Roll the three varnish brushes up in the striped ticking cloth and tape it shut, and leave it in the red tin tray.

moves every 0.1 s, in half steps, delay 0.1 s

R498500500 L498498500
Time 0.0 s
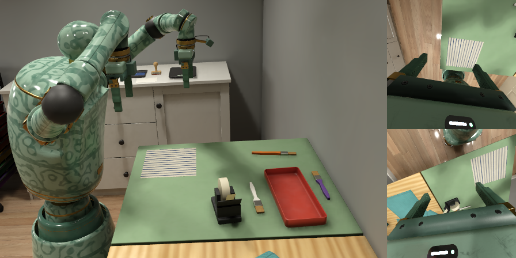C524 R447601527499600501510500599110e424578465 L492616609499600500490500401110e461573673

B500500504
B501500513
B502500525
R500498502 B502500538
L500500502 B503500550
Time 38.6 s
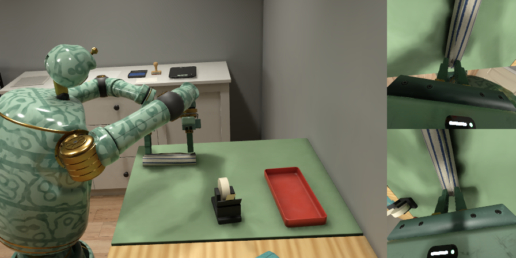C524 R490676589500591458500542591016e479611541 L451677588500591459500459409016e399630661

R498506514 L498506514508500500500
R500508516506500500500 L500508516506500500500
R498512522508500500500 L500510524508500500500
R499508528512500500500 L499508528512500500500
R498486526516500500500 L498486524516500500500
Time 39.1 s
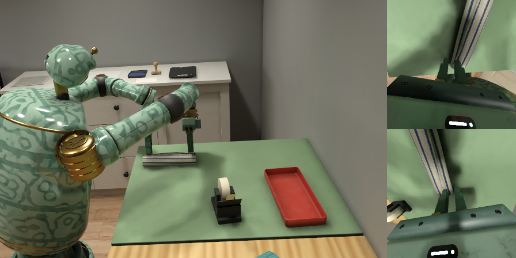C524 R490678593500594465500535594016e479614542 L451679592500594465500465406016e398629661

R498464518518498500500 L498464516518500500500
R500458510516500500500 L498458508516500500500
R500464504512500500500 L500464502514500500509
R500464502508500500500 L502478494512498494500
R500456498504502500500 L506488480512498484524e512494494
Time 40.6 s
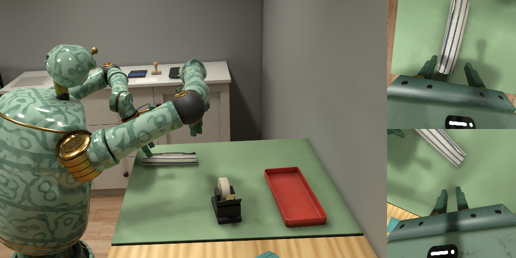C524 R498649568499600492568506573021e495599500 L455672582539592500500500400066e412615651

R528496385512584500500
R528498385512584502500
R528498385512584504500
R528498385512584506503
R528498385512582510500
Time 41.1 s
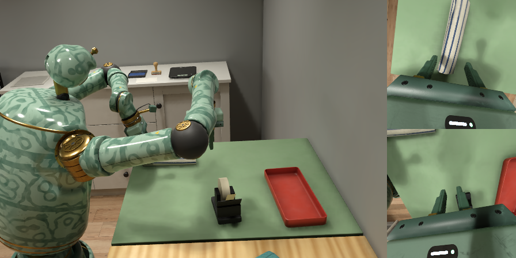C524 R506648538498600505600501506025e495607465 L455672582539592500500500400066e411615651

R528498385510582512500
R528498387510582514500
R530496385510582514504
R530496383510582516500
R528498387508580518500
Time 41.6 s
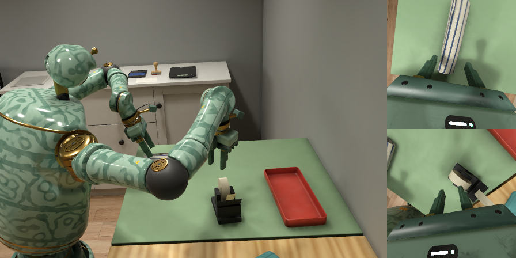C524 R514648508497598519576515437032e481617438 L455672582539592500500500400066e411615651

R528498393508576520500
R524498404508568520500
R519498426504550516500
R513498452502532510500
R506498478500516504500
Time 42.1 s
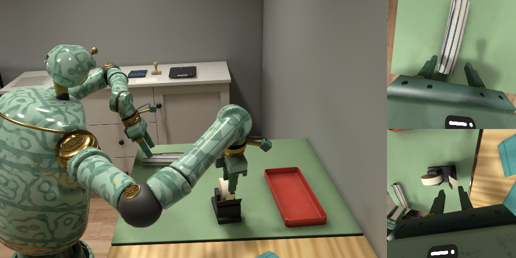C524 R520647482495595530521530407032e469622426 L455672582539592500500500400066e411615651

hold
hold
hold
hold
R502508504
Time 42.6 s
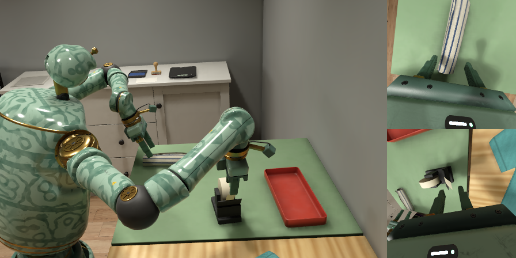C524 R521647479496595530513530406032e468623425 L455672582539592500500500400066e412615651

R504516508500498500492
R504526510
R502532512502500500490
R500528510
R498518506500500500492
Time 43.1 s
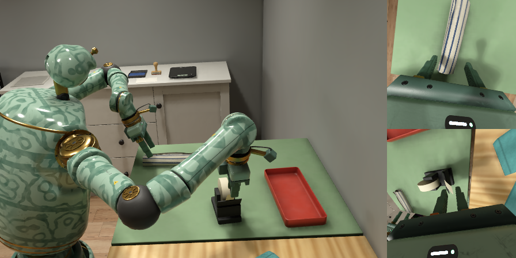C524 R522652482495595530514531406020e468623425 L455672582539592500500500400066e412615651

R498508504
R498502504
hold
hold
R498498500500500498488
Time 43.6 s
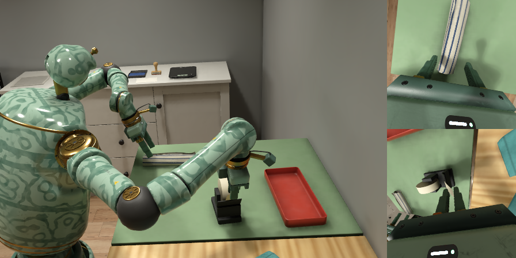C524 R522655483495595530514531406012e468624425 L455672582539592500500500400066e412615651

hold
hold
R500498500
hold
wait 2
R498496506494500500500
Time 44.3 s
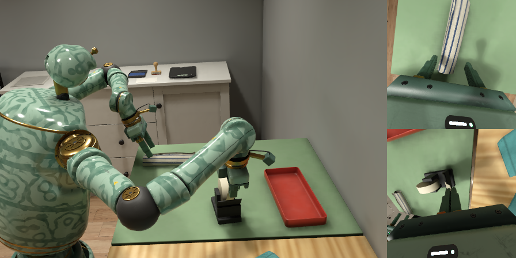C524 R522655483496595530514531406001e468624425 L455672582539592500500500400066e412615651

R496492516486500498500
R495488528478500496500
R495486534472500495500
R495486536470500495500
R495482536472500497500e541472541
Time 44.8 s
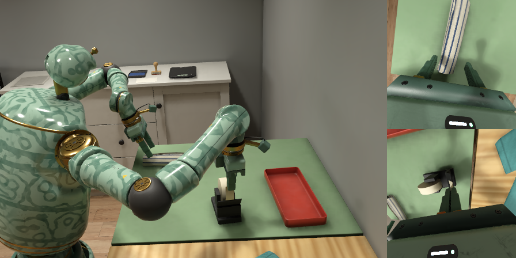C524 R521652489498599513515513402001e474621430 L455672582539592500500500400066e412615651

R495468530480500496500e533468537
R494452522488500498500e523468530
R496450512
R498456508498500500500
R492470514
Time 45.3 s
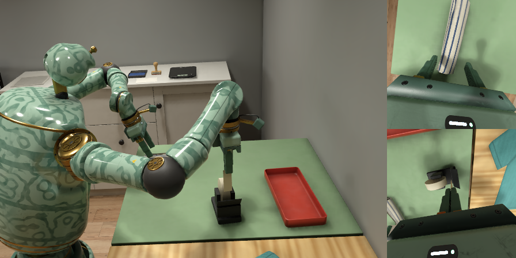C524 R520643495500600500515500401001e481614438 L455672582539592500500500400066e411614651

R485478530498500500500
R471480559496502500500
R460478585494504500500
R452482601492504500500
R450492605492504500500
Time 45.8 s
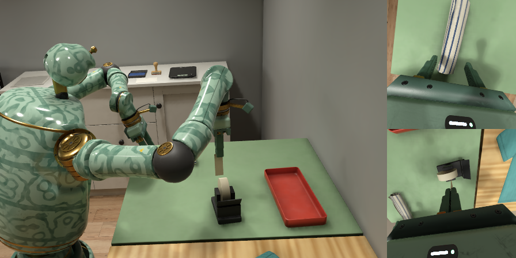C524 R513637510500600496513496401001e487609447 L455672582539592500500500400066e411615651

R448496607494504498500
R446498609494504498500
R446498611494504500500e524474604
R446500611494506500500e516474612
R448500607494506500500e508480614
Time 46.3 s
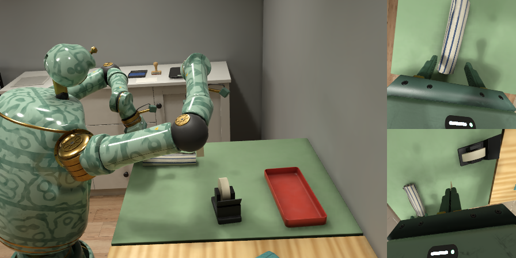C524 R499636538500599489509489401001e496603472 L455672582539592500500500400066e411615651

R448498609494504500500e500486622
R448498609494504498500
R448500609494504498500
R448502611494504498500
R450500607494504498500
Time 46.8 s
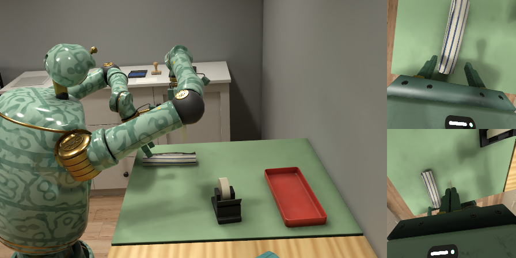C524 R485636567500598481505481402001e494599504 L455672582539592500500500400066e411615651

R452506603494504498500
R456518595496504498500
R465540577496504498500
R473556561
R479566548498502500500
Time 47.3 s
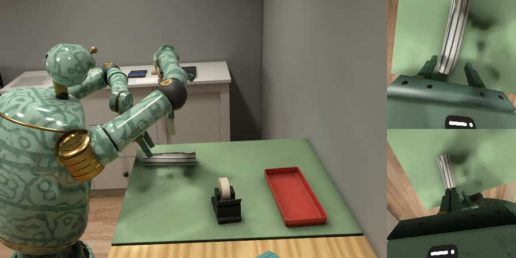C524 R474642591500597475501475403001e482599532 L455672582539592500500500400066e411615651

R483568540
R489554528
R492534516
R496516508
R498504502500500498500
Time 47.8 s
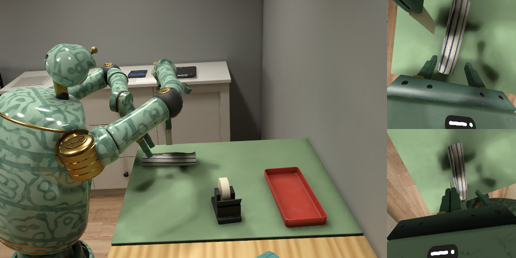C524 R470656599500597474501474403001e478609541 L455672582539592500500500400066e411615651

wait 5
R500498498
hold
hold
hold
R498508504494500500505
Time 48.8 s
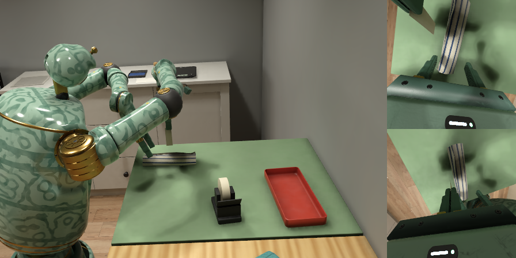C524 R470656599501597474500474403001e478609541 L455672582539592500500500400066e411615651

R498522510486500500500
R500538516476502500500
R500548516472502501500
R498542506478500498500
R498534490488498498500
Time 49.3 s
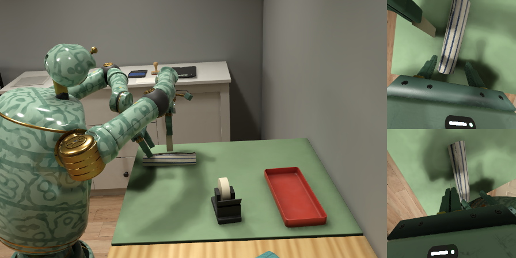C524 R470665602499591458500458409001e466612552 L455672582539592500500500400066e411615651

R500520478
R499510470e547508467 L500500498
R499502468508500500500e563506455 L500508500
R497500466516500502500 L500518500502498500497
R497496466528500501500 L500530498
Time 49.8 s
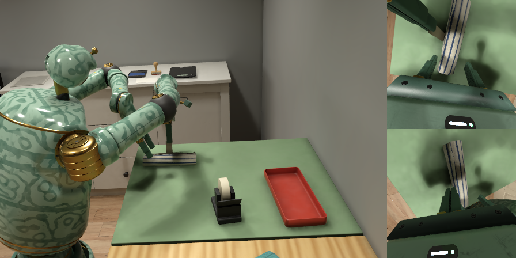C524 R470669596500591458500458409001e472616548 L455673582539592500500500400065e412615651

R495496468538500501500 L498536500500500500496
R498494476536502501500 L498538504500500500500
R498494484524502502500 L498534508500500500496
R496496490512500502500 L498524508
L500514508500500500496
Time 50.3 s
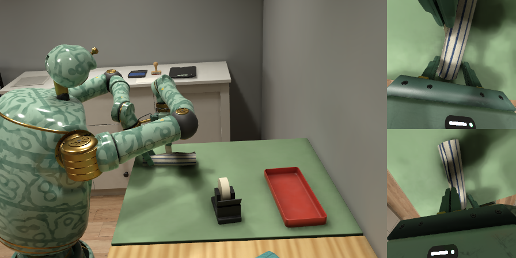C524 R470668590500599484499484401001e489622530 L455683583539592500501500400055e412622651

L500506504
L498502502500500500496
hold
L500498498500500500496
L500498498
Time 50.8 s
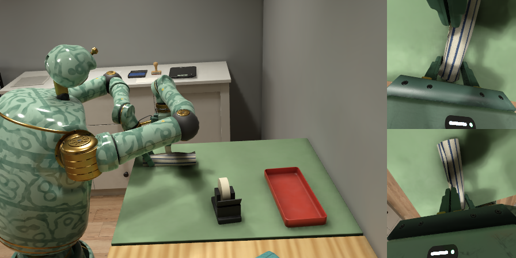C524 R470668589499599484500484401001e490623529 L455684584539592500500500400043e411624652

L500498500500500498496
hold
L498498500500500500496
hold
L500498498500500500496
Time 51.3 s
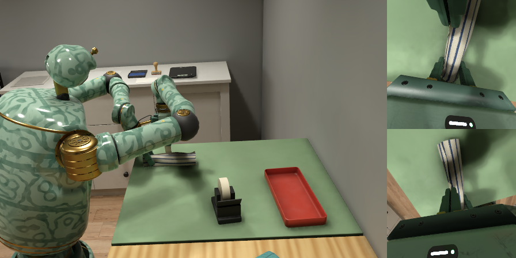C524 R470668589499599484500484401001e490623529 L455684584539592500500500400035e411624652

hold
L498500500500500500496
L498500500
L498500500502500500496
hold
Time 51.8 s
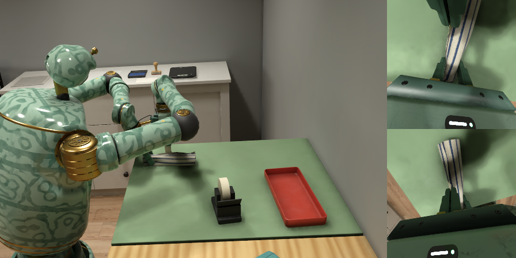C524 R470668589499599484500484401001e490623529 L455684584539592500500500400027e411624652

L500498498500500500496
hold
L500500500500500500496
hold
hold
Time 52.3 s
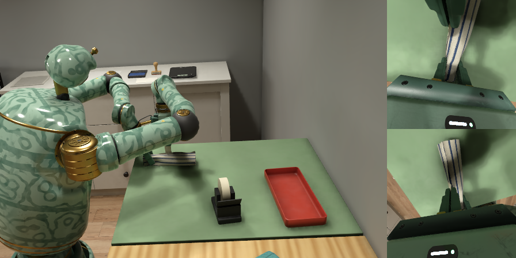C524 R470668589499599484500484401001e490623529 L455684584539592501500501400024e411624652

hold
hold
hold
hold
hold
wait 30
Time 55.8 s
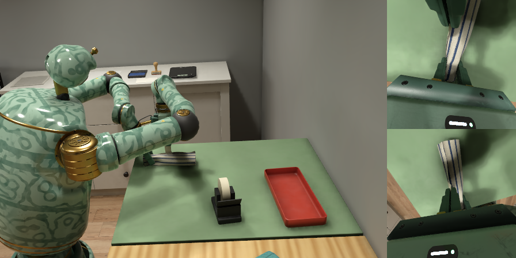C524 R470668589499599484500484401001e490623529 L455684584539592501500501400024e411624652

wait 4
R500500498502500500490
R500502492508500500500
R498504484514500500500
R498508476516500500500
R497514470512500500500
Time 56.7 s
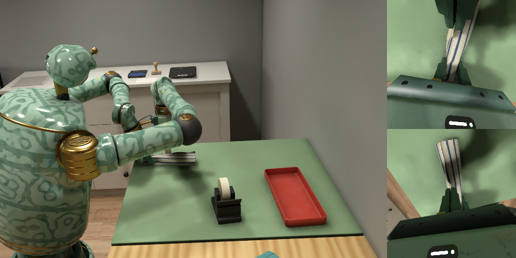C524 R470669587500600491500491400001e492625525 L455684584539592501500501400024e411624652

R499522470504500500500
R500524476494500500500
R500524484490500500500
R498518492490500500512
R498510496492500500500
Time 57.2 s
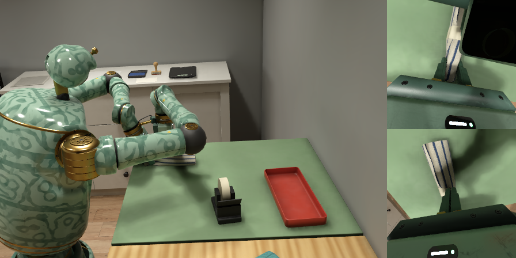C524 R470674581500600490500490400004e495630519 L455684584539592501500501400024e411624652

hold
hold
hold
R500502502
R500506506
R498508504
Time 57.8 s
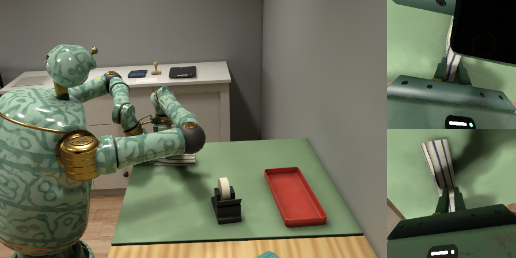C524 R470676582500599487500487401013e494630520 L455684584539592501500501400024e411624652

R498506500500500500507
R500506496
R500506494500500500507
R500506492
R500506492500500500508
